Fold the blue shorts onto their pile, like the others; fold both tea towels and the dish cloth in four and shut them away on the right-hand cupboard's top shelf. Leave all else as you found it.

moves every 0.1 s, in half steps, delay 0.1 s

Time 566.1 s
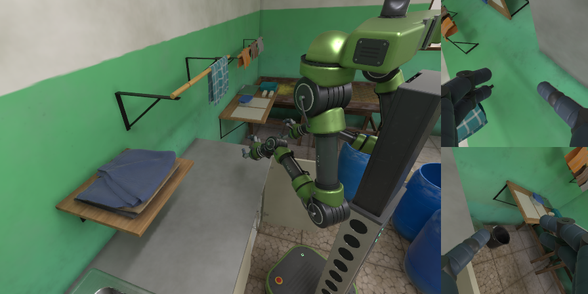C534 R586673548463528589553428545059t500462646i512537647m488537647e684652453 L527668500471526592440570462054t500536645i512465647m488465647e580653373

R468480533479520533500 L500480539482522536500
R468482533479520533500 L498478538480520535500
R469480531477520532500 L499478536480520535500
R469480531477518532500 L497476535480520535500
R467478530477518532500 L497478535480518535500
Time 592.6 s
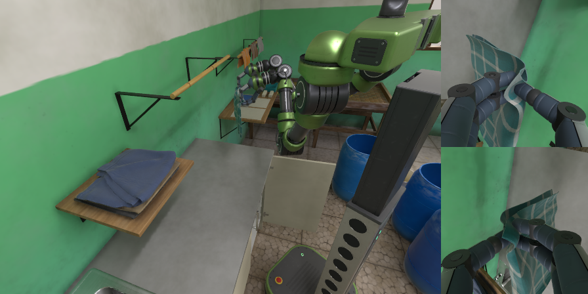C534 R523617571437578500578563500000t500492642i512506645m488506645e616638521 L522617519437578500422437500000t500507643i512494645m488495646e571644458

R484568475500496506500 L491568473500496506500
R484566475500496506500 L491566473500496504500
R484564475500496506500 L491564473500496504500
R483562477500496506500 L490562475500496504500
R483558477500496504500 L492558476500496506500
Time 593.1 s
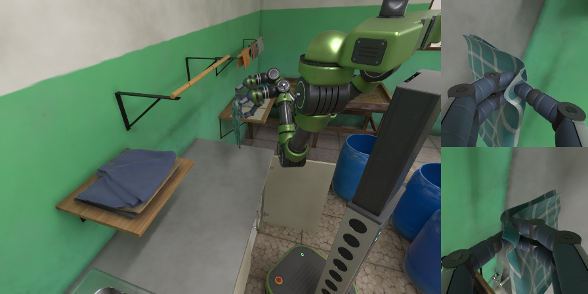C534 R519632566434575498575567502000t500492642i512506645m488506645e620644513 L520632514434575498425434498000t500507643i512494645m488495646e570651445

R483556477500496504500 L491556477
R484552479500496504500 L493552478500496504500
R486550480500496504500 L493550480499496504500
R488544481500496504500 L493546480499496504500
R490544481500496504500 L494544483499496504500
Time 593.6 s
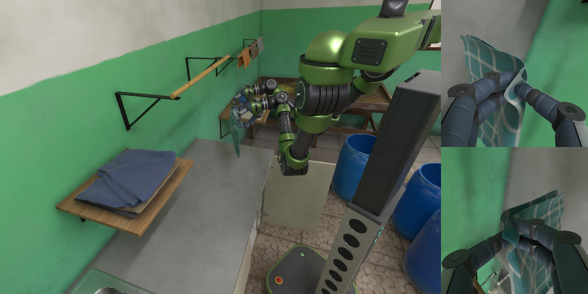C534 R515644562431572496572569504000t500492642i512506645m488506645e623648508 L518644510431572496428431496000t500507643i512494645m488495646e570654436

R489538483 L494540483
R490534486500498504500 L496534483501498503500
R493522489 L498522489501498503500
hold
R501502496500500500500
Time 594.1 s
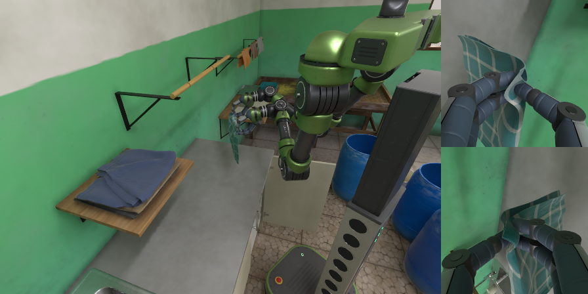C534 R513651559429571495570571505000t500492642i512506645m488506645e624649505 L517652507430571495429429495000t500507643i512494645m488495646e570656430

R503498499
L501498498
hold
hold
B500499503
B499498509
